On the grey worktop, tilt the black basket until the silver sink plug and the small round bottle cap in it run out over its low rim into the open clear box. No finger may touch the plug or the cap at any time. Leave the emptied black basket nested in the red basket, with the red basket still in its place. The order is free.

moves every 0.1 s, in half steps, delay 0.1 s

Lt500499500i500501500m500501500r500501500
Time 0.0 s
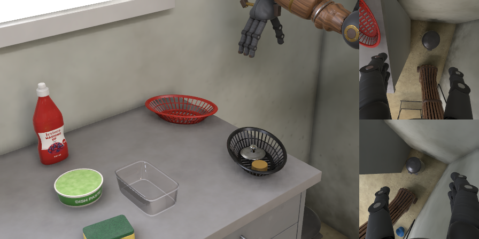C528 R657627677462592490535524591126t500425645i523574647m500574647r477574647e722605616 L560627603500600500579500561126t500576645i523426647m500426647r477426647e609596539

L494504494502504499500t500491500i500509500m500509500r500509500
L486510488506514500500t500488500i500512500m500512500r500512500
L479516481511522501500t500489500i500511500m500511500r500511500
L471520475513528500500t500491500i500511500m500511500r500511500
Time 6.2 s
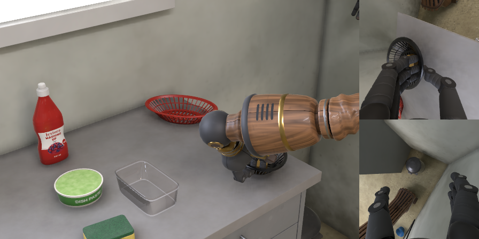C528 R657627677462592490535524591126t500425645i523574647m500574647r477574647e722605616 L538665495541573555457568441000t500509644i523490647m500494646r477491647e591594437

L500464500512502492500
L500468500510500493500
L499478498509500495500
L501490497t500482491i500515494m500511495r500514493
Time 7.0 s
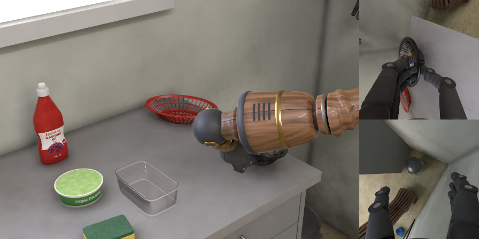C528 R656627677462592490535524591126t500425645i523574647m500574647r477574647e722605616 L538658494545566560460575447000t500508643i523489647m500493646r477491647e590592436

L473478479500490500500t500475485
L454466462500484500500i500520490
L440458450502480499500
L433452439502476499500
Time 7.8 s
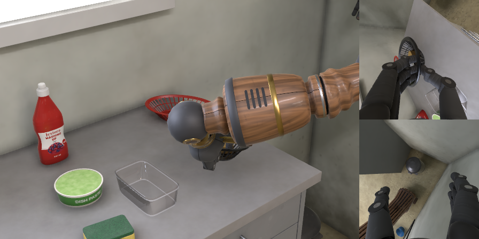C528 R657627676462592490535524591126t500425645i523574647m500574647r477574647e722605615 L512639471522569569477572434000t500508643i523489647m500493646r477491647e582579437

R498500501 L431454421476476516500
L434458422470478518500m500515492r500519490
L439464425466478519500
L449474432467482517500
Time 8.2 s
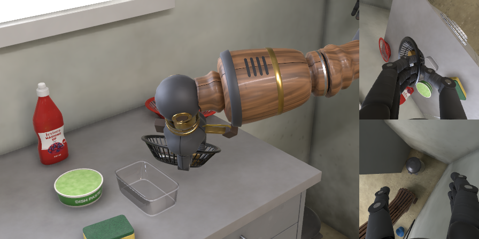C528 R656627677462592490535524591126t500425645i523574647m500574647r477574647e722605616 L497631453501584554483553417000t500508643i523489647m500493646r477491647e580569435

L461488443471488513500
L470498459476490510500
L476500472482492508500
L486500481487496506500
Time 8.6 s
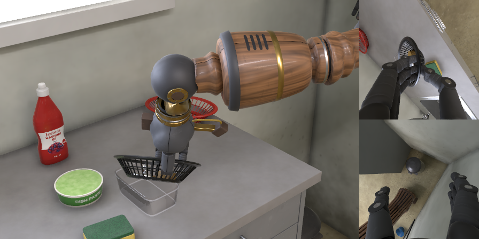C528 R656627677462592490535524591126t500425645i523574647m500574647r477574647e722605616 L489629443490592537487535407000t500508643i523489647m500493646r477491647e579567435

hold
Lt500476486
L500498500
hold
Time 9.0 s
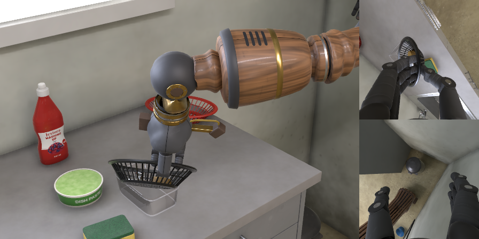C528 R657627676462592490535524591126t500425645i523574647m500574647r477574647e722605616 L489629442489593534487533407000t500508643i523489647m500493646r477491647e580566435

hold
L498500501498500501500
L488498508490502503500
L476498518481506506500
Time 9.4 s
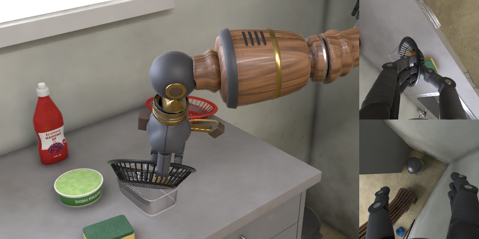C528 R657627676462592490535524591126t500425645i523574647m500574647r477574647e722605616 L487630442488594531486530406000t500508643i523489647m500493646r477491647e579567436

L471494528473508508500
L468490533469508510500
L472486532466508513500
L482486529466506513500
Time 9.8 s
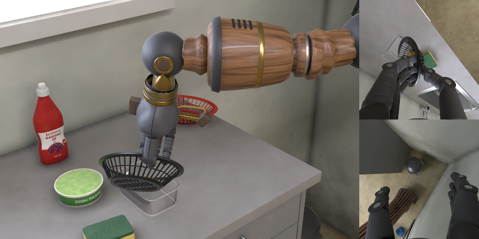C528 R656627677462592490535524591126t500425645i523574647m500574647r477574647e722605616 L481628449483598510478506403000t500508643i523490647m500493646r477491647e577571443

L493488523468504510500
R503498497 L498488520469502510500
L502488518471502509500
R501500502 L503490518475502508500
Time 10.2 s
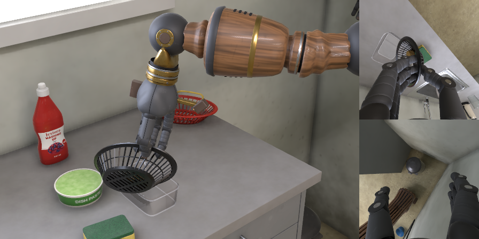C528 R657627676462592490535524591126t500425645i523574647m500574647r477574647e722605615 L480625452476596487477481405000t500508643i523490647m500493646r477491647e578574443

R501500502 L502494520478502509500
L502494518480500508500t500476487i500520490r500520489
L504494513481500506500
L505494509483500505500
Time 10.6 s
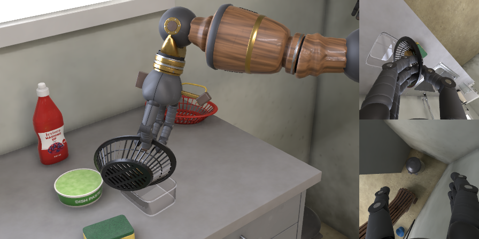C528 R657627677462592490535524591126t500425645i523574647m500574647r477574647e722605616 L480624456470591472478464409000t500509644i523490647m500494646r477492647e578578445

L505496509485500505500
L504496507487500504500t500480490i500517492m500511495r500516492
L504496507487500506500t500483492i500515493m500509496r500514493
L505496509487502506500
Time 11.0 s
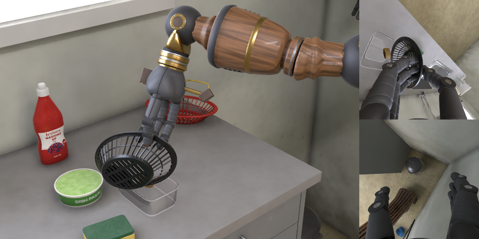C528 R657627676462592490535524591126t500425645i523574647m500574647r477574647e722605616 L481623458467586462479454414000t500510644i523490647m500494646r477492646e579581447

L504496507487500504500
L505496509487500504500
L504496511487502506500
R501500502 L506496511487502506500
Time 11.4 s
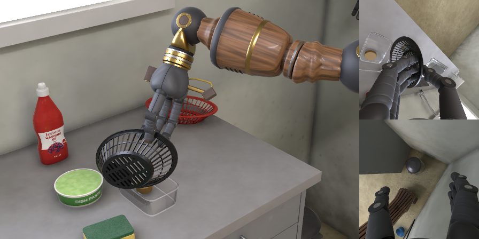C528 R657627676462592490535524591126t500425645i523574647m500574647r477574647e722605615 L481622460463581454480445419000t500510644i523490647m500494646r477492646e579585449

L506496513487502506500
L507494517487502506500
L509494516487504506500
L509498516487504506500
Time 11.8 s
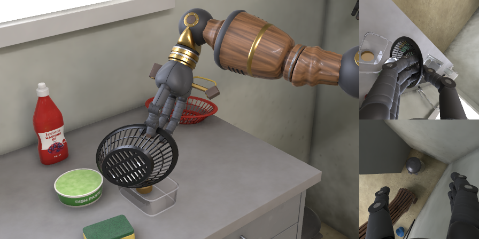C528 R656627677462592490535524591126t500425645i523574647m500574647r477574647e722605616 L483621463459574447481436426000t500510644i523490647m500494646r477492646e581588451

L507498517487504506500t500481490r500515492
L508498518488504508500t500478488i500517492m500511495r500517491
L510500520488504508500t500476486i500518491m500513494r500518490
L513500521486504509500t500474485i500519490r500519490
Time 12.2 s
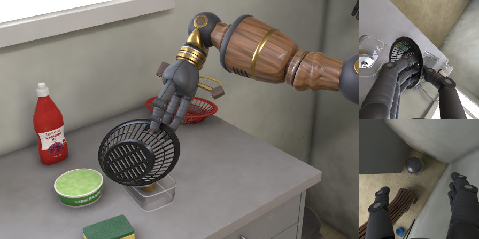C528 R657627677462592490535524591126t500425645i523574647m500574647r477574647e722605616 L484621467453566442482428433000t500510644i523490647m500494646r477492646e582593453

L515504522484504509500
L513506521484504509500t500479489i500516492m500510495r500516492
L508504512489502506500t500483491i500514493m500508496r500514493
L503500503496502501500
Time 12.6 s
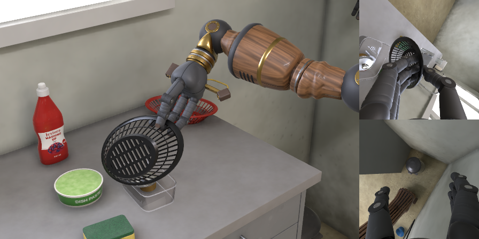C528 R657627677462592490535524591126t500425645i523574647m500574647r477574647e722605616 L487622471448557436485421441000t500510644i523490646m500494646r477492646e585599456

R499498498
hold
L499496496502500499500
L494476487507500496500
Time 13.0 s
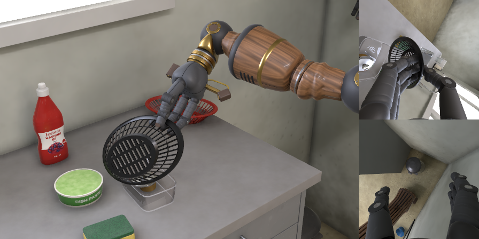C528 R657627677462592490535524591126t500425645i523574647m500574647r477574647e722605615 L487622471447557437484421441000t500510644i523491646m500494646r477492646e585598456

R502498499 L488458474514500491500
R499498498 L481458466524498488500t500480490i500514494m500509496
R497500499 L481466472532498488500
L492488513539496490500t500478488i500516493m500510495r500516492
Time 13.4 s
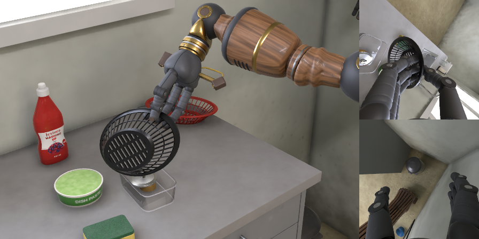C528 R657627677462592490535524591126t500425645i523574647m500574647r477574647e722605615 L483614466453571447479433429000t500510644i523491646m500494646r477492646e580586448

L507514555544492493500t500475486i500518492m500512494r500517491
L518530584547488496500t500480490i500515494m500509496r500515493
L525538599545488496500r500514493
L526540603545488496500t500482491i500514493m500508496
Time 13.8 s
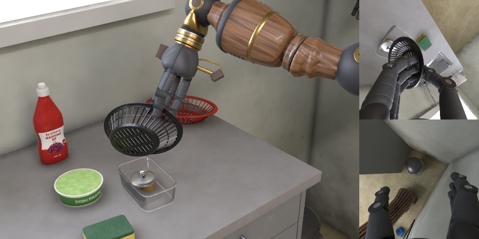C528 R656627677462592490535524591126t500425645i523574647m500574647r477574647e722605616 L486620483460587471484462409000t500510644i523491647m500494646r477492646e579587452

R502498499 L525542605545486496500t500479489i500515492m500510495r500515492
L526540603545486496500t500476487i500517492m500511495r500517492
L526538603542486495500t500474485i500518491m500513494r500518491
L528536602542484493500
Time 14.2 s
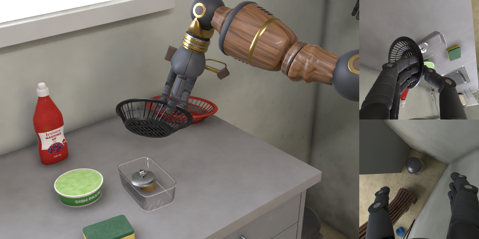C528 R656627677462592490535524591126t500425645i523574647m500574647r477574647e722605616 L492629507464593498494495400000t500510644i523491646m500495646r477492646e581594459

L530536604544484493500
L530536602544486493500m500512494
R502498499 L530536604542484493500
L531534606542484493500
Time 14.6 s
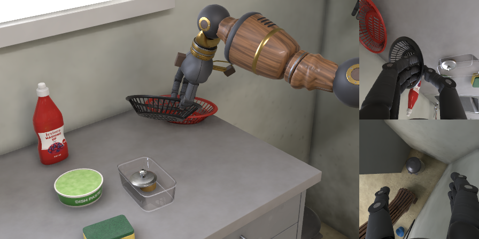C528 R657627676462592490535524591126t500425645i523574647m500574647r477574647e722605616 L499638531468592524508527404000t500510644i523491646m500495646r477492646e584601466

L534534607543484491500
L536534602543484489500
L536534596541484489500
L532530582537486491500
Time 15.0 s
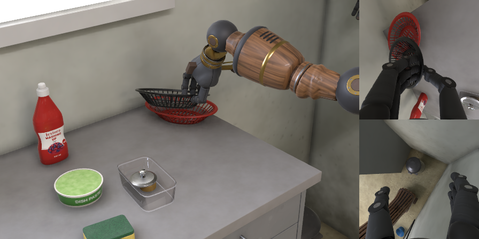C528 R657627677462592490535524591126t500425645i523574647m500574647r477574647e722605616 L506645555471583548523555419000t500510644i523491646m500495646r477492646e589608473

L527526567531486492500
R500500500 L522522550523490495500
L518518536515494495500t500476486i500517492m500511494r500517491
L510508520508496498500t500481491i500514494m500508496r500514493
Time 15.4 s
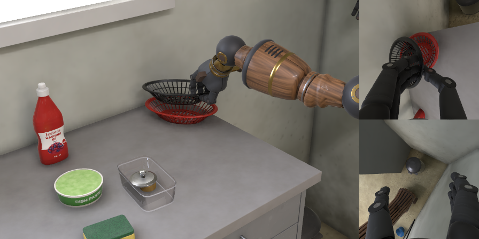C528 R657627677462592490535524591126t500425645i523574647m500574647r477574647e722605616 L511650567471575560532567433000t500510644i523491646m500495646r477492646e594613477

Lt500482491
hold
Li500514494
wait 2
L500508500507500502500
